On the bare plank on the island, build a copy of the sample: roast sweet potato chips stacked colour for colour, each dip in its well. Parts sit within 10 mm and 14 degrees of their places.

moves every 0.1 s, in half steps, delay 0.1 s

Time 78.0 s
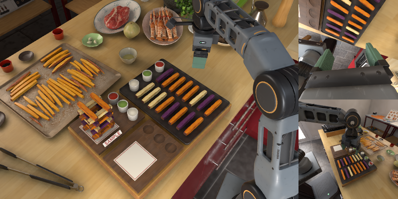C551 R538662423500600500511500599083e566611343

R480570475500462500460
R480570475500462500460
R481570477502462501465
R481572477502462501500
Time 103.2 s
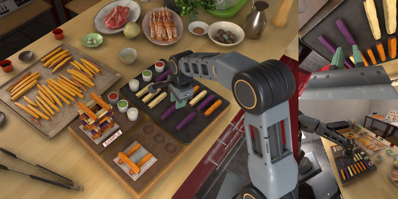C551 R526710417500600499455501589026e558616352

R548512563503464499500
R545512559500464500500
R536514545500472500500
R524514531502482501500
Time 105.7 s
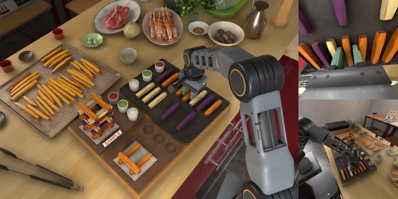C551 R539720434500600500426500567026e559624365

R500500500
hold
hold
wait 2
R500482500500502500500
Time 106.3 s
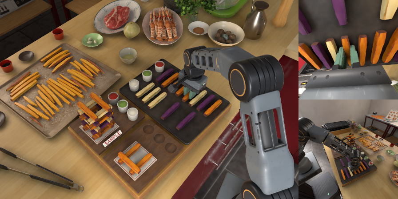C551 R539720434500600500426500567014e559624365

R497464497500508500500
R487454479500522500500
R472456463498534499500
R462466450498538499500
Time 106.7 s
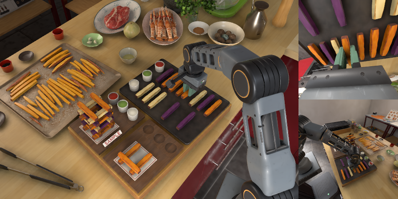C551 R537713431500600500434500575014e560622362

R459480447500538500500
R458488444500538500500
R457490441498540499500
R455494441497540501500
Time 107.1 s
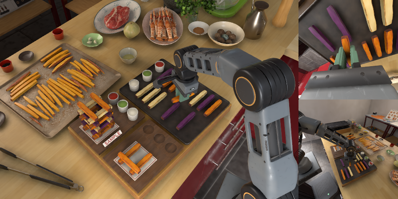C551 R528708419501600500459500591014e558616353

R456496443499538502500
R457496441500538500500
R457494441498538499500
R457494441497540501500
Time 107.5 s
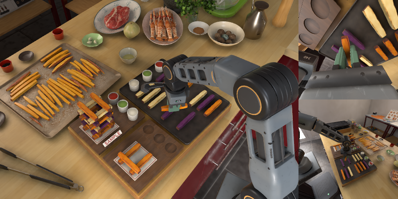C551 R518707406500600500487500599014e557613346

R456496443497540501500
R456496443500538500500
R456496443500538500500
R459496442498538499500
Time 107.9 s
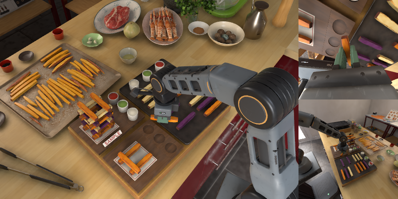C551 R509706394500600500516500599014e555611340

R457494441498540499500
R457496441499540502500
R456496443499538502500
R456498443498540499500
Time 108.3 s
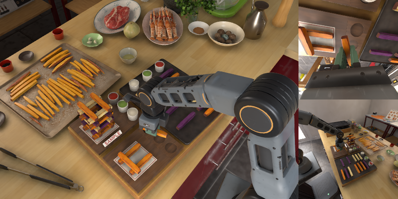C551 R500705381500600500545500589014e554610335

R457500446498538499500
R465504453500532500500
R474506463499524502500
R485510479499514502500
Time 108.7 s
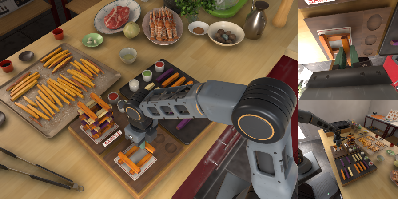C551 R491706370500600500566500575014e552610331

R493510491
hold
R500500500498500499500
hold
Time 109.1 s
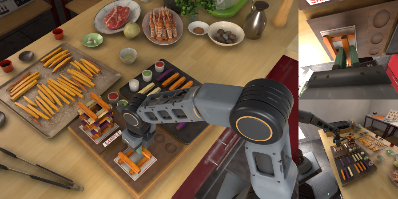C551 R490707368500600500569500572014e550611331

hold
R500512500
R500526500
R499530502
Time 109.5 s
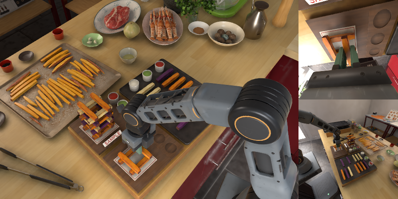C551 R490709368500600499569501572014e550611331

R499526502502502501500
R502518501
R501512498500500500512
hold
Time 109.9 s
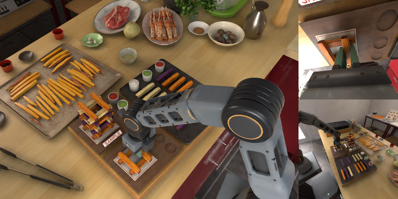C551 R490714368500600500570500572014e547612333

R500502500
hold
hold
hold
R500482500
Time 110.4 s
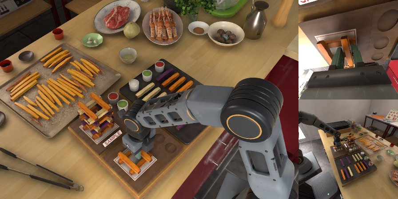C551 R490715368500600500570500572026e547612333

R499466502500496500500
R505458509500484500500
R512464518500470500500
R518474529500462500500
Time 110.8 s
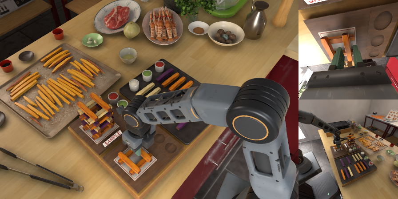C551 R490709369500600500566500575026e550611332

R522484535500460500500
R525494540502462501500
R525500540502462501500
R525504540501462498500
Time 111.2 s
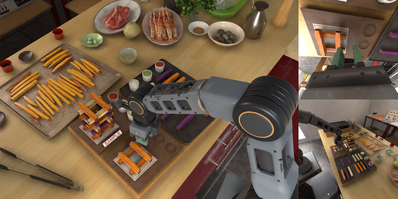C551 R495705376499600500542500591026e553610333

R525506540501462498500
R527508541500460500500
R526508541502460501500
R525508540502462501500
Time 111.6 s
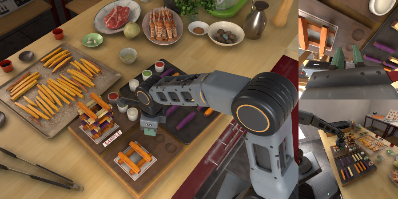C551 R500706385500600500513500599026e553611336

R525508540500462500500
R525508540500462500500
R525510538502462501500
R525510538502460501500
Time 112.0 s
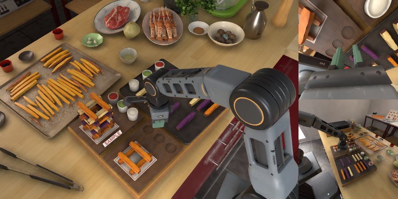C551 R506708394500600499484501599026e553612340

R525508540503462499500
R525510540501462498500
R525510540500462500500
R525512540502462501500
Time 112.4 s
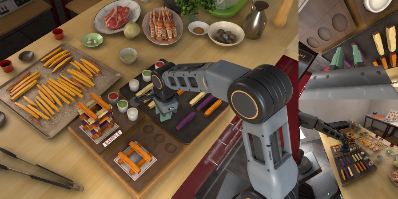C551 R511710402500600500456500590026e553614345

R525514538502462501500
R523514533500464500500
R519516527500470500500
R510514519502482501500
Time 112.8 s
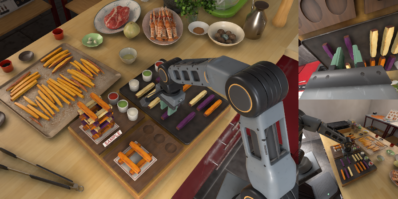C551 R517713411500600500433500574026e554616350

R505510509501492498500
R501504503501498498500
R500502500
hold
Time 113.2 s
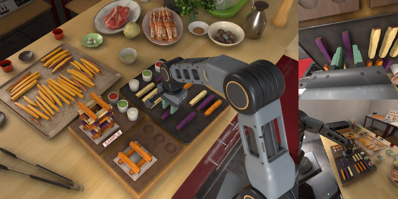C551 R518715413500600500426500568026e553617352

hold
R500500500
R500504500
R501510498
R499512497
R498510499499500502500
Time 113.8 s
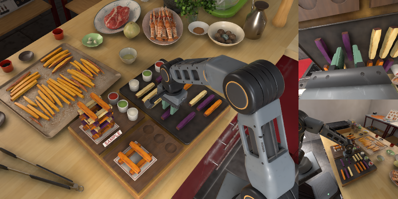C551 R518716413500600500427500568026e553618353

R500510500
R502512501
R500512500
R500510500500500500486
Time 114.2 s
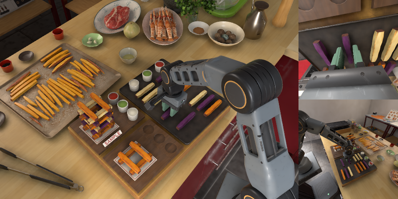C551 R518719413499600500426500568026e553618354

R500506500
hold
R500502500
hold
